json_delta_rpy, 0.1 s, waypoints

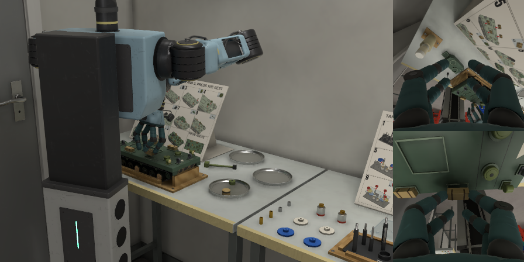R 220 -24 896, -28 11 -95, -40 -92 1, 32, tips 18 -24 131, 19 24 131, -19 14 129, -19 -16 129. L 564 221 981, -22 -10 -97, 38 -93 0, 30, tips 19 23 131, 19 -23 131, -19 -23 131, -19 23 131. Base. Camera -1170 -738 1449, 89 34 -30, 36 -93 0

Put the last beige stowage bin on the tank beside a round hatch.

{"right": {"position": {"x": -3.3, "y": 3.0, "z": -8.0}, "rotation": {"roll": 0.4, "pitch": 0.0, "yaw": 2.1}, "grip": 0.15, "thumb": {"thumb_x": 0.0, "thumb_y": 2.0, "thumb_z": -1.0}, "index": {"index_x": 0.0, "index_y": -5.2, "index_z": -2.2}, "middle": {"middle_x": 0.0, "middle_y": 3.8, "middle_z": 0.6}, "ring": {"ring_x": 0.0, "ring_y": -5.0, "ring_z": 1.0}}, "left": {"position": {"x": -0.1, "y": -1.4, "z": 0.4}, "rotation": {"roll": 0.5, "pitch": 0.0, "yaw": 0.0}, "grip": 0.26, "thumb": {"thumb_x": 0.0, "thumb_y": -0.7, "thumb_z": 0.4}, "index": {"index_x": 0.0, "index_y": -0.6, "index_z": -0.2}, "middle": {"middle_x": 0.0, "middle_y": -0.1, "middle_z": 0.1}, "ring": {"ring_x": 0.0, "ring_y": 0.4, "ring_z": 0.1}}, "base": {"forward": -0.2, "left": -0.1, "turn_left": 0.0}}
